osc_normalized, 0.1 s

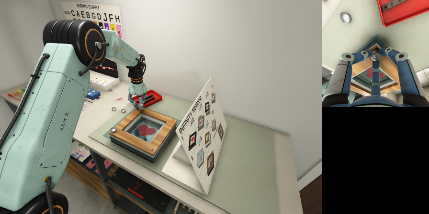R 538 -186 934, -1 -1 -100, -21 -98 1, 22, tips 0 -18 146, 18 7 147, -16 11 147. Base. Camera -141 -247 1445, 79 -7 -61, -7 -100 3

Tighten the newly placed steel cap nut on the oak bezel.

[-0.004, -0.001, -0.001, 0.001, -0.005, -0.303, 0.90, 0.000, 0.000, 0.000, -0.003, 0.007, 0.000, 0.000, 0.000, 0.000, 0.000, 0.000, 0.000]
